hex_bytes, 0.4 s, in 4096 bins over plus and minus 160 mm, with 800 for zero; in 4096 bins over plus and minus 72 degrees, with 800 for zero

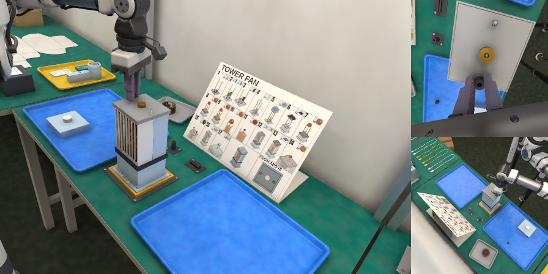R -146 354 692, 1 100 0, -31 0 -95, 15. Base. Camera 607, 7 56 83, 99 -13 0

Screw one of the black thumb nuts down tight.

7FF7FE8027FC804D3AFFF800800800
